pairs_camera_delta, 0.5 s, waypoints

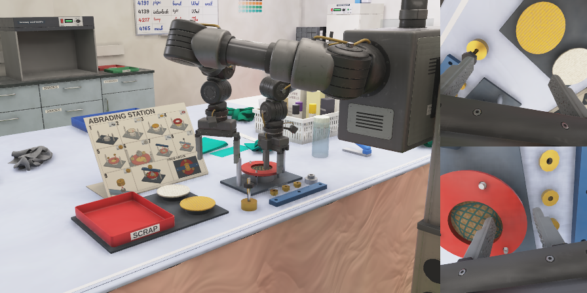R 188 76 1639, 2 96 27, 62 20 -75, 55. L -7 34 1426, 2 96 28, -93 -8 36, 110. Base. Camera 596, -2 -96 -28

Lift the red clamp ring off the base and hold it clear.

R: position x=+0 y=+5 z=+1 rotation rx=+0.1 ry=-0.1 rz=+0.1 grip=-32 | L: position x=+0 y=+0 z=+0 | base forward=+0 left=+0 turn_left=+0.0
